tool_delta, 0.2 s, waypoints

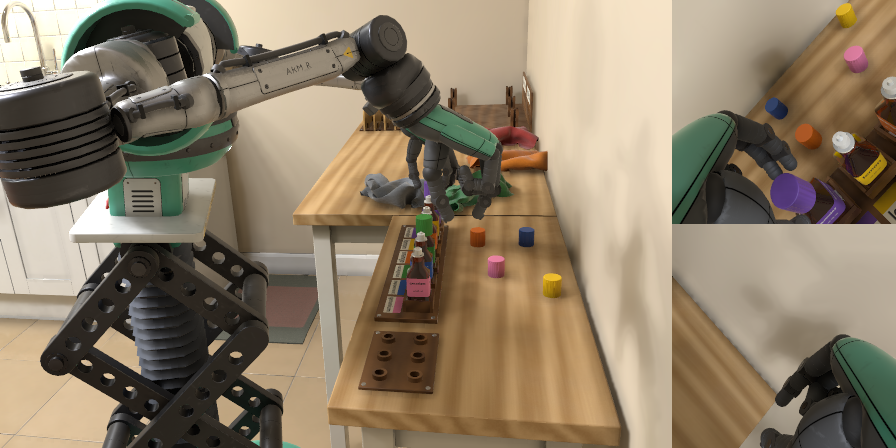R 133 271 737, 0 100 1, 100 0 10, 11, tips 15 29 124, 15 65 126, 6 44 74, -10 40 66, -21 39 60. L 164 408 1276, -2 100 0, -89 -1 46, 38, tips 15 -20 125, 24 -73 125, 6 -73 126, -9 -40 66, -21 -39 59. Camera 524, -2 35 93, 100 7 0

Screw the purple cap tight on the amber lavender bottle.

R500500500500500500499t500500500i499500499m500500500r500500500l500500500 L499499500500500446499t500501500i500501500m500500500l500500500
